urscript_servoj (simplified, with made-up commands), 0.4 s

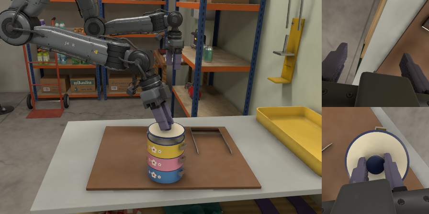R joints -38 -8 14 119 16 -57 12, 249 -387 201, 31 -28 -91, -67 -74 0, 30. L joints 9 -4 -21 92 -3 -103 24, 457 74 275, 0 0 -100, 0 -100 0, 94. Torso joints 739. Base. Camera -35 -1092 560, 33 87 -37, 94 -34 3
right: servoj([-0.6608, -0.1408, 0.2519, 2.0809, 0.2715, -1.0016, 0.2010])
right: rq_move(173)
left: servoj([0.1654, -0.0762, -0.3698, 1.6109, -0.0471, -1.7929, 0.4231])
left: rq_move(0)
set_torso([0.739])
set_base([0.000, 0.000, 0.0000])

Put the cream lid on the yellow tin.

right: servoj([-0.6475, -0.1433, 0.2550, 2.0336, 0.2612, -0.9665, 0.2088])
right: rq_move(252)
